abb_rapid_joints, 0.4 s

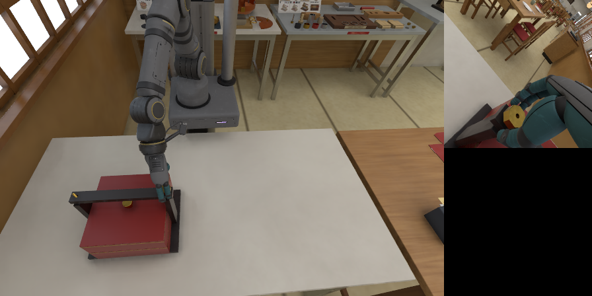R joints 20 16 6 109 24 22 -39, 526 -79 213, -2 -1 -100, 100 7 -2, 37, tips 13 15 105, 20 64 106, 5 64 105. Torso joints 593. Base. Camera 840 23 754, -63 9 -77, 10 99 4
MoveAbsJ [20.4,16.3,6.2,109.3,24.1,22.0,-38.9], vmax, fine, tool0;
g_MoveTo 36.5;
Set_thumb [12.9,14.9,104.6];
Set_index [19.8,63.7,105.6];
Set_middle [5.4,64.2,105.2];
Set_torso [593.1];
Set_base [0.0,0.0,0.0];

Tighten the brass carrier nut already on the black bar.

MoveAbsJ [39.1,34.4,22.7,84.8,28.2,59.3,-94.3], vmax, fine, tool0;
g_MoveTo 36.7;
Set_thumb [13.0,14.1,105.0];
Set_middle [5.4,64.4,104.6];
Set_base [-0.1,0.1,0.0];
